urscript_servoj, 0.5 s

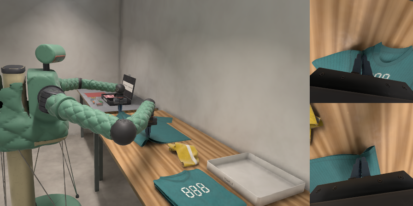R joints 79 63 -81 121 85 -92 -33, 651 -309 75, 0 0 -100, -100 0 0, 4. L joints 80 64 -82 121 85 -91 -33, 649 313 74, 0 0 -100, 100 0 0, 5. Torso joints 554. Base. Camera 41 -1653 644, 43 88 -23, 90 -43 5
servoj([1.3726, 1.1032, -1.4085, 2.1118, 1.4795, -1.6028, -0.5752]) # right
rq_move(246) # right
servoj([1.3878, 1.1154, -1.4288, 2.1180, 1.4845, -1.5855, -0.5742]) # left
rq_move(243) # left
set_torso([0.554])
set_base([0.000, 0.000, 0.0000])

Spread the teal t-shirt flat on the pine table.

servoj([1.3633, 1.1033, -1.4129, 2.1130, 1.4686, -1.5938, -0.5744]) # right
rq_move(250) # right
servoj([1.3789, 1.1157, -1.4327, 2.1189, 1.4746, -1.5779, -0.5733]) # left
rq_move(241) # left
set_torso([0.601])
set_base([0.000, 0.000, -0.0004])
